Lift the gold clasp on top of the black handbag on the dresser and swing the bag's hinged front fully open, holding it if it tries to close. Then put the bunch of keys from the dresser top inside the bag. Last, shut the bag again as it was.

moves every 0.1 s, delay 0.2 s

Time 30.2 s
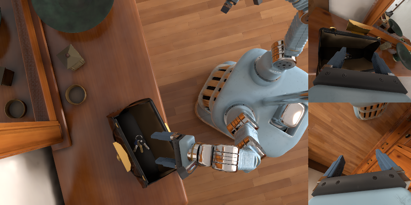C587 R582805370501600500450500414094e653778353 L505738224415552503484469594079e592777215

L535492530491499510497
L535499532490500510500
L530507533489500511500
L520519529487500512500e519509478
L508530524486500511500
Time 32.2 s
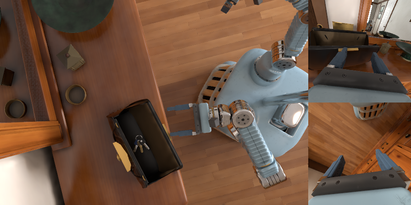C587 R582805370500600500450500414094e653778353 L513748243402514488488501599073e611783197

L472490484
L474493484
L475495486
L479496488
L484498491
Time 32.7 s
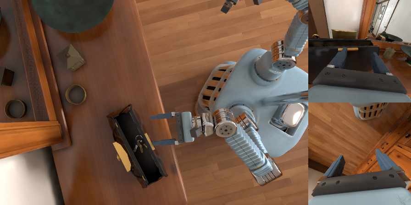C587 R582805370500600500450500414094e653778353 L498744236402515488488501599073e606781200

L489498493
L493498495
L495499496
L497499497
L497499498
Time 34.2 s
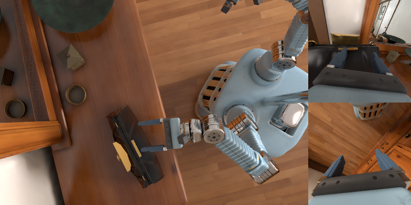C587 R582805370500600500450500414094e653778353 L491744232402514488488500599073e604780202

L503478486508501499500
L502474476513502498500
L499476468517502498500
L494479466517502498500
L489483468514502498500
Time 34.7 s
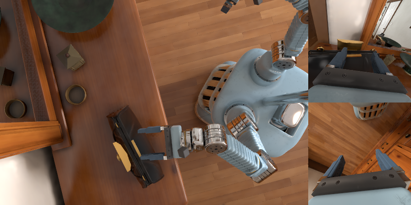C587 R582805370500600500450500414094e653778353 L491735223402519493490483598073e601780203

L481490476509502499500
L475497484
L477501492
L483503497500499501500
L491501499
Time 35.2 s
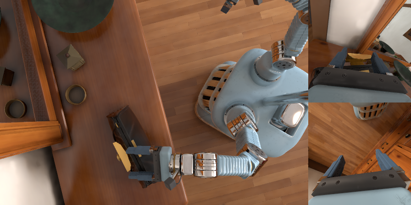C587 R582805370500600500450500414094e653778353 L480732213402522499492470595073e591779211

hold
hold
hold
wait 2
L502498501
hold
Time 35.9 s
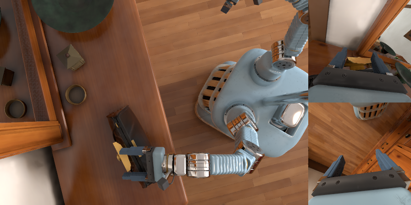C587 R582805370500600500450500414094e653778353 L478733212402521498492470595073e590779212

hold
hold
L504497503
L507495506
L510495509
L512495510
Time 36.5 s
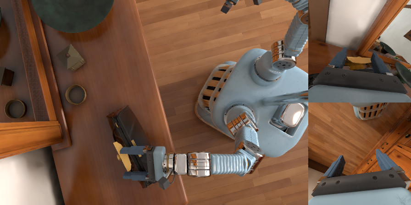C587 R582805370500600500450500414094e653778353 L479732213402521498491470595073e590779212

L513496509
L512496507
L507493505499501500500
L501492505498501500500
L499498507497501500500
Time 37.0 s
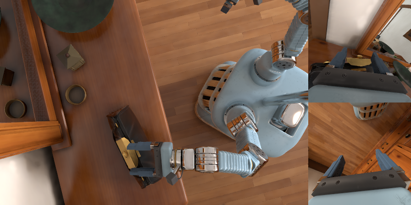C587 R582805370500600500450500414094e653778353 L484730217402521498492470595073e593779210

L502504507496501500500
L508506507496501500500
L511507507497501500500
L511508507
L511508506
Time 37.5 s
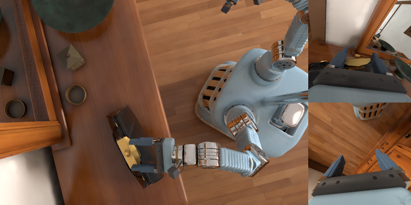C587 R582805370500600500450500414094e653778353 L486732220402521498493476597073e595779207

L511506504
L509506504
L506507503
L504507501
L503509501
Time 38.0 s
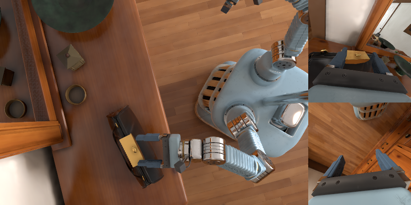C587 R582805370500600500450500414094e653778353 L490736223402520499494477597072e600781202

L502511500
L501510500
L500510499502499496503
L499510499503499496500
hold
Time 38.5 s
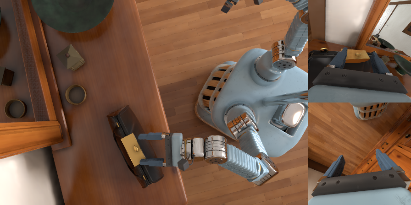C587 R582805371500600500450500414094e653778353 L492737223401517499495479598073e603781200

hold
hold
L499502498
L500495498504499495503
L505487500
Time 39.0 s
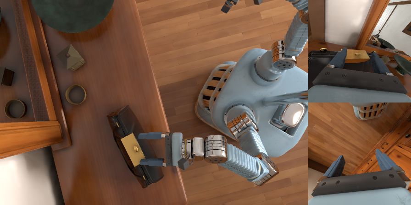C587 R582805371500600500450500414094e653778353 L491737223402518499495479598074e602781200

L514481503503499498508
L525483508
L535488510501500500506
L541491511500500500500
L541491512500500500505
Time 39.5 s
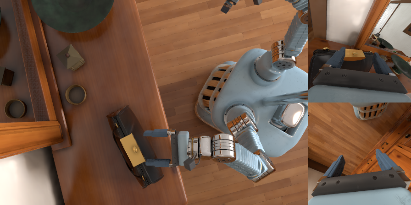C587 R582805370500600500450500414094e653778353 L500731226402521498493476597088e602780202

L537492512
L532493510
L520495506
hold
L501499501
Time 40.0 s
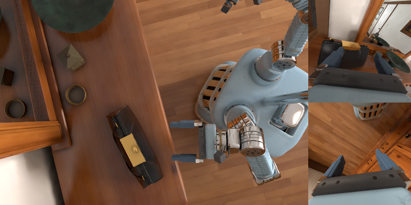C587 R582805370500600500450500414094e653778353 L517728231402521498493476597093e606781200

hold
hold
hold
hold
hold
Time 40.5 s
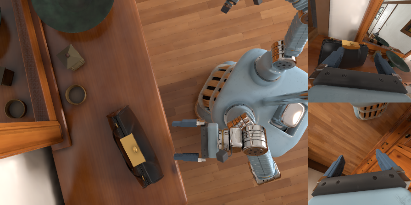C587 R582805370500600500450500414094e653778353 L517728231402521498493476597093e606781200

hold
hold
hold
hold
hold
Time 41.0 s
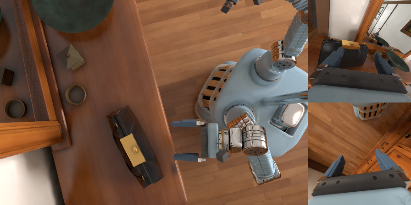C587 R582805370500600500450500414094e653778353 L517728231402521498493476597093e606781200

done
